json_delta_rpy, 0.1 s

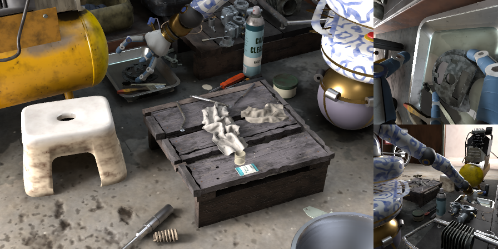R 787 117 46, 71 23 -66, -63 -20 -75, 117, tips 0 -60 147, 60 35 146, -60 35 146. Camera 96 1544 949, 27 -76 -59, -94 -33 0

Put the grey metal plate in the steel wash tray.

{"arm": {"position": {"x": 0.2, "y": 0.6, "z": 0.3}, "grip": 0.72}}
